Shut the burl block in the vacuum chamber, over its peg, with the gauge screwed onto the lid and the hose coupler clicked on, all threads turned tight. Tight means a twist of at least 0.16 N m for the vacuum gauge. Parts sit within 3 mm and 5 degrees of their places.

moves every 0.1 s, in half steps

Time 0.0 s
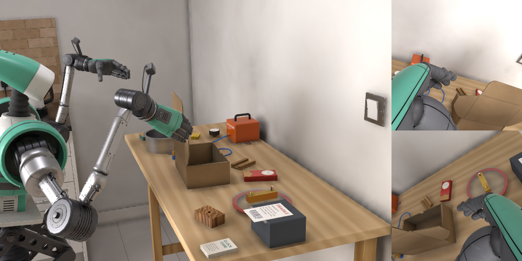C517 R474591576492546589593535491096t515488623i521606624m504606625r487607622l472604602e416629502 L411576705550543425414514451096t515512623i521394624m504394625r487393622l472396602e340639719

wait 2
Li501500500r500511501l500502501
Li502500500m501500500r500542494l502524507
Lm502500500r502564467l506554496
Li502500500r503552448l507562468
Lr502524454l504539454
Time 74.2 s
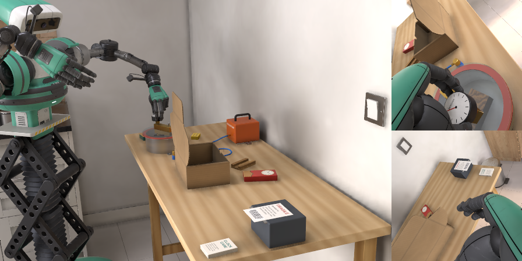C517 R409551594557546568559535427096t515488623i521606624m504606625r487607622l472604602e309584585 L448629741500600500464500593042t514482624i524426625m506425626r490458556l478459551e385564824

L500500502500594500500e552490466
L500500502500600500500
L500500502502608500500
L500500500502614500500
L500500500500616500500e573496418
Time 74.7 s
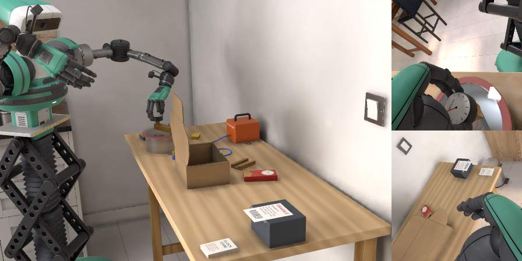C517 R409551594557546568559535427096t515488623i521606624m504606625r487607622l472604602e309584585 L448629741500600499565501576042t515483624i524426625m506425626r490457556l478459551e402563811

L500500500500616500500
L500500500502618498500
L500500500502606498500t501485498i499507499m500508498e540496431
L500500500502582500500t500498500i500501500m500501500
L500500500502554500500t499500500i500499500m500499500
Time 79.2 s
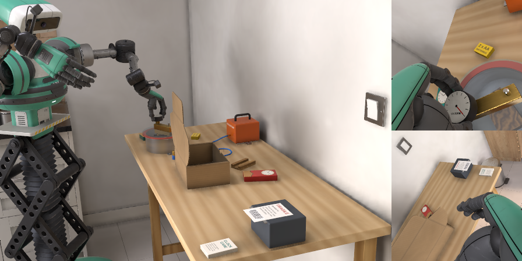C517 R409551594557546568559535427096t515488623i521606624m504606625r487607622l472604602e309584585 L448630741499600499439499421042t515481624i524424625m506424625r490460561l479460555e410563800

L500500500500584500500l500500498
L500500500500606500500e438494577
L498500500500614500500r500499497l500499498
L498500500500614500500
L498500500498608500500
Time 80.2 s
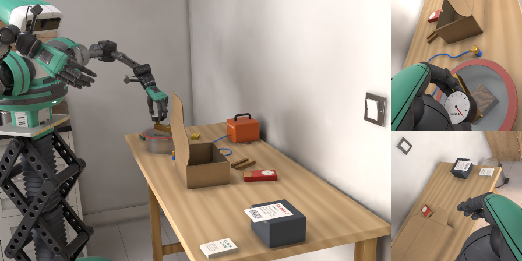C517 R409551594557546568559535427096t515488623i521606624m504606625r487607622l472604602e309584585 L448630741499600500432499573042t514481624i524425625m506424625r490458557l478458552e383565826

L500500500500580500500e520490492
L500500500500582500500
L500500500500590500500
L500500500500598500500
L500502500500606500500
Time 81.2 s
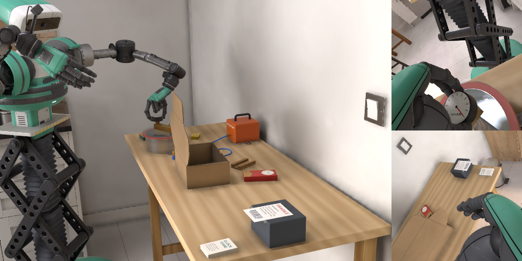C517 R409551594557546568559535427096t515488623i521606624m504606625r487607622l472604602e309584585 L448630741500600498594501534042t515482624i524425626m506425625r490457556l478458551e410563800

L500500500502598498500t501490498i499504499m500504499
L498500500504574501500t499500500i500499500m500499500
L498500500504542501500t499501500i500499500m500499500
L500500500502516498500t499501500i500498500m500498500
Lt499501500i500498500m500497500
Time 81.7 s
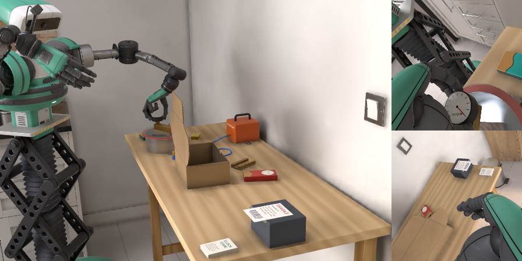C517 R409551594557546568559535427096t515488623i521606624m504606625r487607622l472604602e309584585 L448630740499600498599500488047t515485624i524423626m506423625r490457556l478458551e415563790

L500500502t499504500i500495500m500495500
Lt499508500i500493500m500493500r500502503l500500503
L500500500500500500500t500506500m500495500r500502506l501502505
L500500500t500503500i500497500r500501505l501503506
L500500500500492500500r500500503l500502503
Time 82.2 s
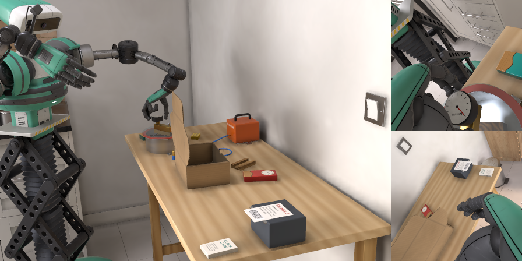C517 R409551594557546568559535427096t515488623i521606624m504606625r487607622l472604602e309584585 L448630740499600498599500489060t515491624i524416626m506416625r490459561l479460556e415563790

L500500502500470500500t500499500r500500502l500500502e495498513
L500500502500442500500r500500502l500500502
L500500500500412500500r500500502e475498550
L500498502500392500500r500500502
L500498502498386500500r500500502l501500501
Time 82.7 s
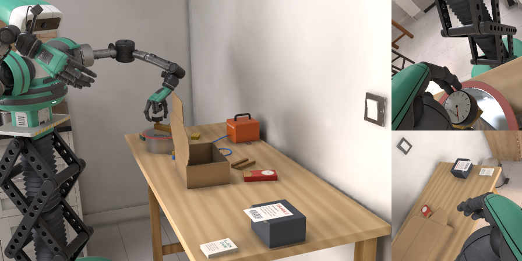C517 R409551594557546568559535427096t515488623i521606624m504606625r487607622l472604602e309584585 L448630741500600500582500558059t515490624i524416626m506416625r490459564l478461559e410563800

L500500502498384500500
L498498500498384500500r500500502e427498582
L498498500498388500500
L498498500498394500500
L500498500498398500500
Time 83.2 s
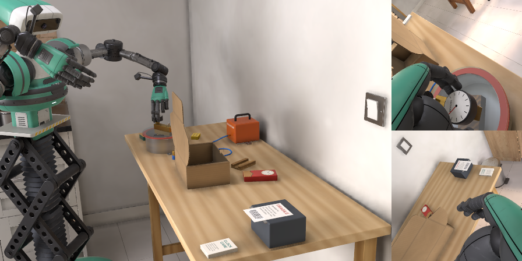C517 R409551594557546568559535427096t515488623i521606624m504606625r487607622l472604602e309584585 L448630741499600500492500600059t515490624i524416626m506416625r490459566l479460559e392564820

L500498500498408498500
L498498498498420498500
L498500498498424500500
L498500498500422500500
L500500500500420500500e502494500
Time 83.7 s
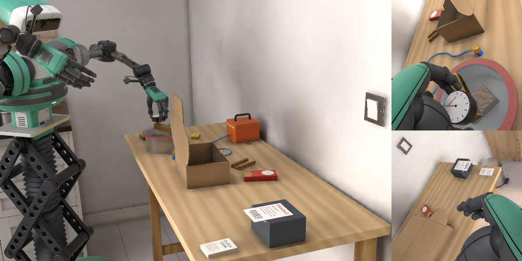C517 R409551594557546568559535427096t515488623i521606624m504606625r487607622l472604602e309584585 L448630741499600500425500566059t515490624i524416626m506416625r490459566l479460559e383565826

L502498500500418500500
L502498498500412500500
L500502500500402500500
L502500500500394498500
L502500498502388500500
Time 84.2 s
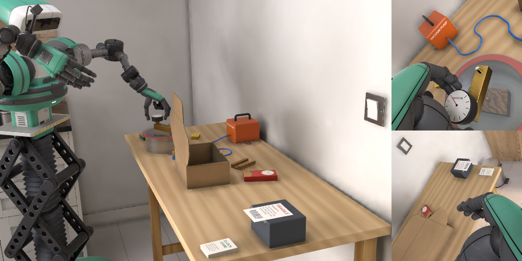C517 R409551594557546568559535427096t515488623i521606624m504606625r487607622l472604602e309584585 L448630741500600498401499484059t515490624i524416626m506416625r490459566l479460559e393563819

L502500498502384500500
L500500500502386500500t500498500i500501500m500501500e579494411
L498500500502404500500t500493500i500507500m500507500
L498498500503428503500t500488500i500511500m500512500
L498498500502458502500t500489500i500512500m500512500
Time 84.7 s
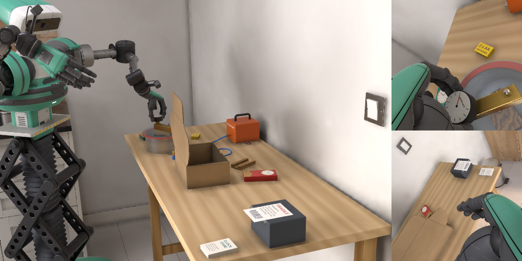C517 R409551594557546568559535427096t515488623i521606624m504606625r487607622l472604602e309584585 L448630741500600499447499415045t514483625i524423626m506423625r490459566l479460559e410563800

L498500500502484502500t500494500i500504500m500507500
Lt501494499i499503499m500502499r500500499
L498500500500500500500t502483496i498507498m500506497r500500497l500500498
Lt503475494i498512497m500511496
L500500500500502500500r500500497l500500497
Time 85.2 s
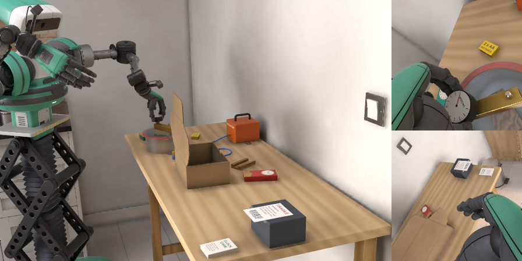C517 R409551594557546568559535427096t515488623i521606624m504606625r487607622l472604602e309584585 L448630741500600499450499413043t515481624i524424625m506424625r490459564l479460558e411564798

L500500502500520500500t502475494i499515497m500514496r500500497
L500498502500544500500r500500497l501499498
L500500500500572500500r500500497l501499498e467488548
L500500500500598500500r500500497l500499498
L500500500500612500500
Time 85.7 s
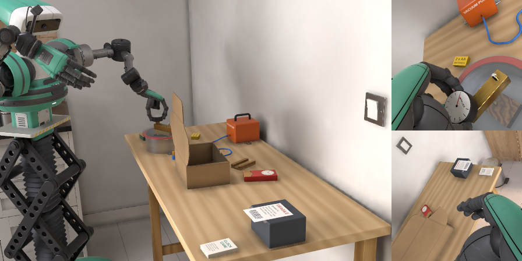C517 R409551594557546568559535427096t515488623i521606624m504606625r487607622l472604602e309584584 L448630741499600499414499449042t515482624i524425625m506425625r490459560l479459554e404562809

L498500500500616500500r500499497l500500498e415504580
L498500500500610500500
L498500498498604500500l500499498
L497500497498596500500
L496500499498588500500r499499499
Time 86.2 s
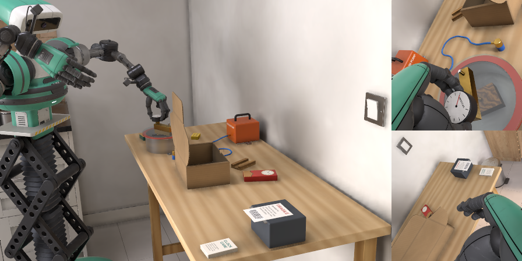C517 R409551595557546568559535427096t515488623i521606624m504606625r487607622l472604602e309584585 L448630741500600500414500552042t514481624i524425625m506424625r490459557l478458552e385564825

L498500500498582500500
L498500500498578500500
L498500500500578500500
L498500500500578500500t504474493r500499499l500500499
L498500500500582500500
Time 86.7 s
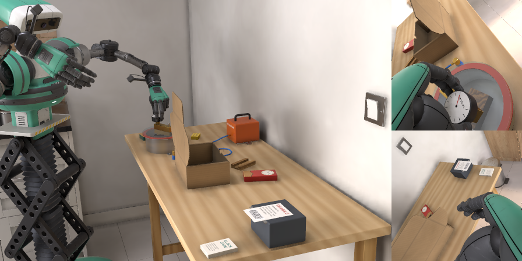C517 R409551594557546568559535427096t515488623i521606624m504606625r487607622l472604602e309584585 L448630741500600500464500593042t514482624i524425625m506425625r490458556l478458551e386564824

L498500500500592500500e550490468
L498500500500602500500
L498500500500610500500
L498500502500614500500
L498500502502616500500e571498419
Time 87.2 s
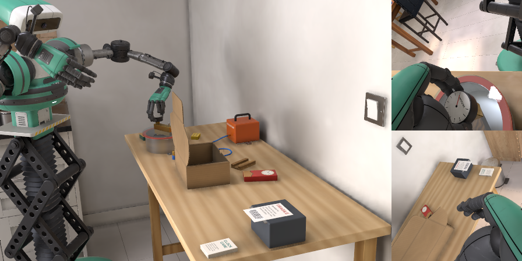C517 R409551594557546568559535427096t515488623i521606624m504606625r487607622l472604602e309584585 L448630741500600498564501577042t515482624i524425625m506425625r490457556l478458551e402564811

L498500502502616500500
L498500502502614500500e552494419
L498500502502606500500t502484497i499508499m500508498
L498498502502584500500t500497500i500501500m500501500
L500498502502556498500t499500500i500499500m500499500
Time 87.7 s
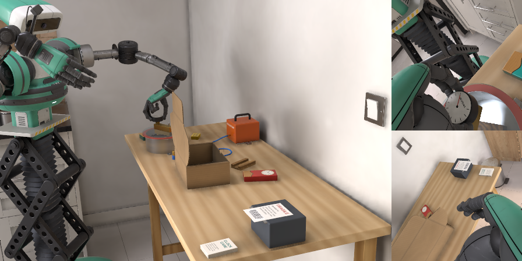C517 R409551594557546568559535427096t515488623i521606624m504606625r487607622l472604602e309584585 L448630740499600498600501501043t516483624i524425625m506425625r490457556l478458551e415563792

L500500502502528498500t499501500i500498500m500498500
Lt499501500i500498500m500497500
L500500502t499501500i500497500m500497500
L500500502500500500500t500507500i500493500m500493500r500502502l500501502
Lr500501504l500501503
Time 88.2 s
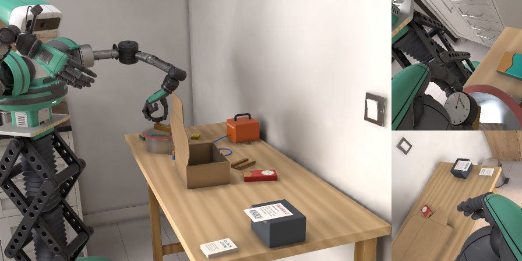C517 R409551594557546568559535427096t515488623i521606624m504606625r487607622l472604602e309584585 L448630741499600499599501488051t515487624i525421625m506421625r490458556l478458551e415563790

Lt500505500i499496500r500503505l501502506
Lt500501500r500501506l501501504
L500498500500486500500t500499500
L500498500500464500500r500500504l500500502e492496517
L500500500500436498500r500500502
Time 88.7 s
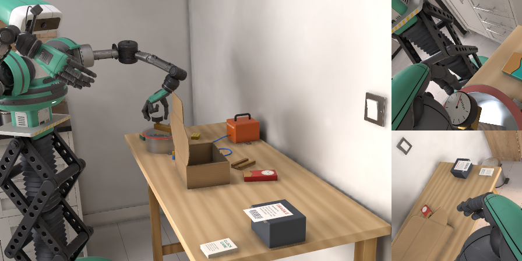C517 R409551594557546568559535427096t515488623i521606624m504606625r487607622l472604602e309584585 L448630741499600499600501507059t515491624i524417625m506416625r490460564l478460557e415563791

L500498500498410498500r500500502l500500502
L500498500498392500500r500500502e458502573
L500498500498386500500
L500498500498386500500l501500501
L500498500498386500500e433498575
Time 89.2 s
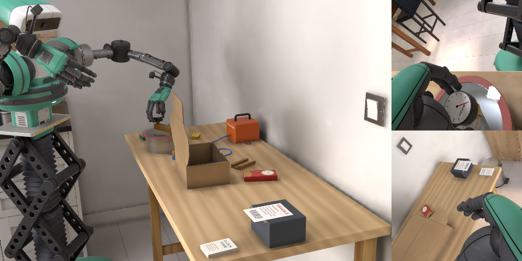C517 R409551594557546568559535427096t515488623i521606624m504606625r487607622l472604602e309584585 L448630741500600500548500588059t515490624i524417625m506416625r490460566l478460559e403564810

L500498500498388500500l501501501
L498498500498392500500
L498500500498398500500
L498498498498410498500
L498498498498418498500
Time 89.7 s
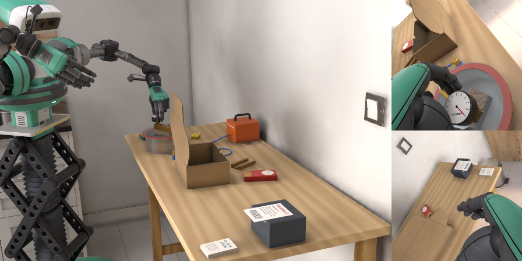C517 R409551594557546568559535427096t515488623i521606624m504606625r487607622l472604602e309584585 L448630741500600500458500591059t515490624i524417625m506416625r490460566l479461560e386564824

L500498498498420500500
L500500500500422500500
L500500500500422500500
L500498500500416500500
L502500500500408500500
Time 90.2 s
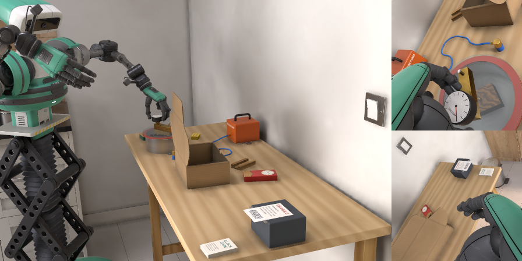C517 R409551594557546568559535427096t515488623i521606624m504606625r487607622l472604602e309584585 L448630741499600500410499544059t515490624i524417625m506416625r490460566l479461560e385565825

L502500500500400500500
L502500498500392500500e578490441
L502500498502388500500
L502500500504386501500e586492412
L500500500502392500500t500496500i500504500m500504500e572492415
